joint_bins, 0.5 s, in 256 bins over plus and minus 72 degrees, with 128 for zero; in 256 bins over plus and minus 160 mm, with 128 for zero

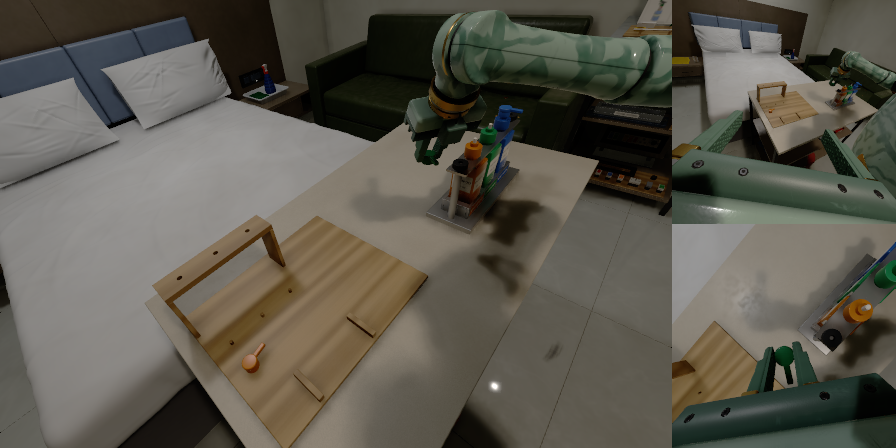R joints -46 35 56 126 76 -116 -71, 151 -609 205, 4 -40 -91, -100 -8 -1, 24. L joints 38 51 -25 125 -93 69 -54, 395 108 425, 14 -93 -35, -99 -13 -6, 110. Torso joints 434. Base. Camera 350 -117 509, -1 -74 -67, -99 12 -12

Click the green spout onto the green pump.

123 103 164 118 144 147 39 33 128 128 128 128 128 128 128 255 128 128 128 128
